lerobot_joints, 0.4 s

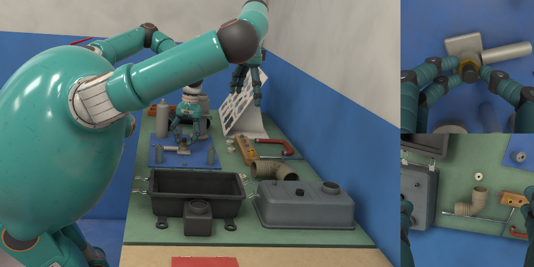R joints 137 59 -85 90 118 -98 -28, 494 -116 294, 0 0 -100, 0 100 0, 126, tips 0 -75 146, 12 74 147, -12 74 147. L joints 120 69 -101 121 -81 69 -137, 414 170 52, -7 1 -100, -86 50 6, 20, tips 0 23 145, 12 -17 145, -12 -11 145. Torso joints 408. Base. Camera -64 -1194 572, 35 88 -32, 94 -34 7
{"right_j1.pos": 137.4, "right_j2.pos": 59.4, "right_j3.pos": -84.5, "right_j4.pos": 90.4, "right_j5.pos": 117.8, "right_j6.pos": -97.6, "right_j7.pos": -28.2, "right_grip.pos": 100, "right_thumb_x.pos": 0.0, "right_thumb_y.pos": -74.9, "right_thumb_z.pos": 145.6, "right_index_x.pos": 11.5, "right_index_y.pos": 73.6, "right_index_z.pos": 146.7, "right_middle_x.pos": -11.5, "right_middle_y.pos": 73.6, "right_middle_z.pos": 146.7, "left_j1.pos": 119.7, "left_j2.pos": 68.9, "left_j3.pos": -100.9, "left_j4.pos": 120.8, "left_j5.pos": -80.6, "left_j6.pos": 69.3, "left_j7.pos": -137.1, "left_grip.pos": 16, "left_thumb_x.pos": 0.0, "left_thumb_y.pos": 22.5, "left_thumb_z.pos": 144.6, "left_index_x.pos": 11.5, "left_index_y.pos": -17.4, "left_index_z.pos": 145.3, "left_middle_x.pos": -11.5, "left_middle_y.pos": -11.0, "left_middle_z.pos": 145.2, "t1.pos": 408.1, "forward.pos": 0.0, "left.pos": 0.0, "turn_left.pos": 0.0}

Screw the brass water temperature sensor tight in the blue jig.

{"right_j1.pos": 137.4, "right_j2.pos": 59.4, "right_j3.pos": -84.5, "right_j4.pos": 90.4, "right_j5.pos": 117.8, "right_j6.pos": -97.6, "right_j7.pos": -28.3, "right_grip.pos": 100, "right_thumb_x.pos": 0.0, "right_thumb_y.pos": -74.9, "right_thumb_z.pos": 145.6, "right_index_x.pos": 11.5, "right_index_y.pos": 73.6, "right_index_z.pos": 146.8, "right_middle_x.pos": -11.5, "right_middle_y.pos": 73.6, "right_middle_z.pos": 146.8, "left_j1.pos": 119.7, "left_j2.pos": 68.8, "left_j3.pos": -100.9, "left_j4.pos": 120.7, "left_j5.pos": -80.2, "left_j6.pos": 69.2, "left_j7.pos": -127.2, "left_grip.pos": 21, "left_thumb_x.pos": 0.0, "left_thumb_y.pos": 23.2, "left_thumb_z.pos": 145.7, "left_index_x.pos": 11.5, "left_index_y.pos": -22.2, "left_index_z.pos": 146.4, "left_middle_x.pos": -11.5, "left_middle_y.pos": -22.2, "left_middle_z.pos": 146.2, "t1.pos": 408.1, "forward.pos": 0.2, "left.pos": 0.0, "turn_left.pos": 0.0}
